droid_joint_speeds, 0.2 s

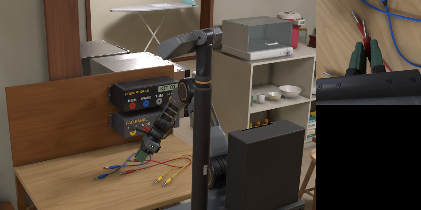R joints 5 34 103 50 45 -110, 558 55 65, 21 52 -83, 92 -38 -1, 12. Torso joints 438. Base. Camera -1196 964 987, 82 -47 -33, -49 -87 0

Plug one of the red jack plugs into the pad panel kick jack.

[0.13, -0.16, -0.07, -0.06, -0.50, 1.15, 1.00, 0.000, 0.000, 0.000, 0.00]
